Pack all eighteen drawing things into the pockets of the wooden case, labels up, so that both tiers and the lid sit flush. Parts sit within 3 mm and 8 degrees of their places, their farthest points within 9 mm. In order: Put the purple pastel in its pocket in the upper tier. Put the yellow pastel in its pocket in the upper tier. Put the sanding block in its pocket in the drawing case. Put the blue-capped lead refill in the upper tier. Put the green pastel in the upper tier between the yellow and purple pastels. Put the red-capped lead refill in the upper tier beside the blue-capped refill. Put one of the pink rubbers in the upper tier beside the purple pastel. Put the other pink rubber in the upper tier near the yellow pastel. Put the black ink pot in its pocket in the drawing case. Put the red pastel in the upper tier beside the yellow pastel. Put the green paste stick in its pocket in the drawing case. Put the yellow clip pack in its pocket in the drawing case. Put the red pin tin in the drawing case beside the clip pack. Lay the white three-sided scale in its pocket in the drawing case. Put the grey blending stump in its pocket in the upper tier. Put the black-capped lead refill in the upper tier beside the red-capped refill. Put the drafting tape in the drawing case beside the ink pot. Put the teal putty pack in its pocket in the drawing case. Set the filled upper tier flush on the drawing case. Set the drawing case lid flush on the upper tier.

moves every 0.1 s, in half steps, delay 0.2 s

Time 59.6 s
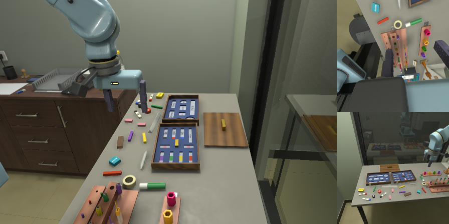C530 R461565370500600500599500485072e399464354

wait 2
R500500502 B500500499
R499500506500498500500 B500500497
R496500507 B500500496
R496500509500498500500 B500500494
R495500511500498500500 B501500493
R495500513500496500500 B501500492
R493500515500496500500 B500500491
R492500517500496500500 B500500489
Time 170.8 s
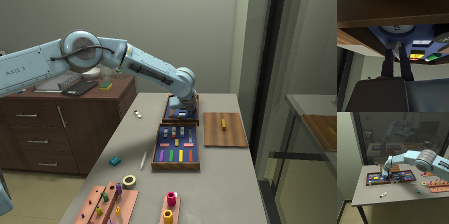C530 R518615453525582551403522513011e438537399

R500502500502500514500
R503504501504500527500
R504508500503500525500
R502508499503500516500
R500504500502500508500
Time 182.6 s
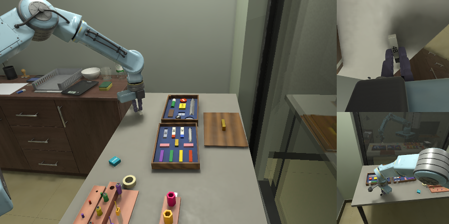C530 R461613455500600501417500445011e402518422

R520488467500436500500
R522492466500438500500
R522494466500438500500
R522498466498438501500
R522498466500436500500
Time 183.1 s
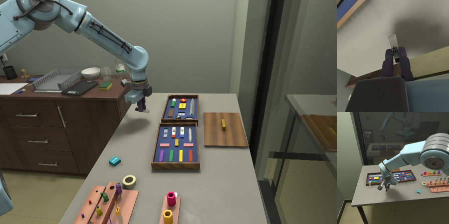C530 R467609447500600501461501408011e410509414

R522500466500436500500
R522500466500436500500
R522500468500436500500
R523502465500436500500
R522502466500438500500
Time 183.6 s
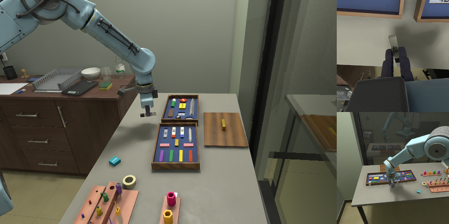C530 R472609438500600501515501401011e419506405

R522500466500438500500
R522500466500436500500
R522500466500436500500
R522500466500436500500
R522500466500436500500
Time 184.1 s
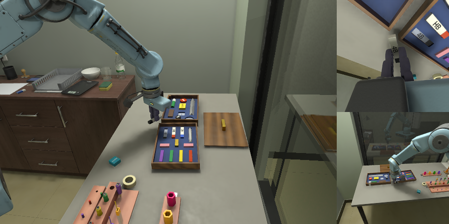C530 R479609428500600500573500432011e428504394

R522502466500438500500
R522508466502444499500
R522514468502454499500
R516522477500470500500
R508526488500486500500
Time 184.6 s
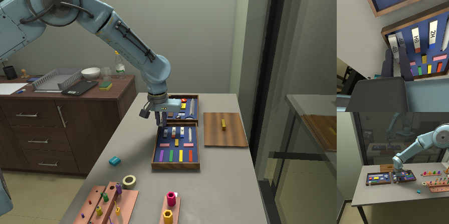C530 R485610418500600501598500483011e436504383

R502520495
hold
hold
R503502501
R504504500
